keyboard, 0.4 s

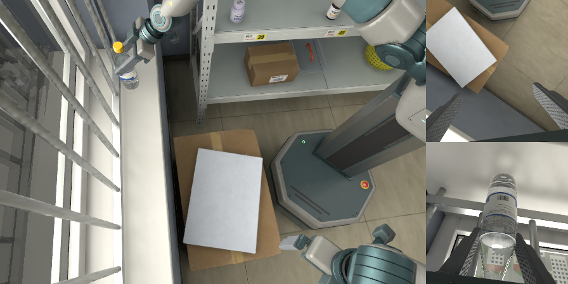R -253 811 578, -66 74 -9, 14 0 -99, 60. L 275 676 -38, 0 100 0, 79 0 -61, 128. Camera 1722, 7 93 35, 100 -8 0

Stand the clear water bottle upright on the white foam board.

R> z21
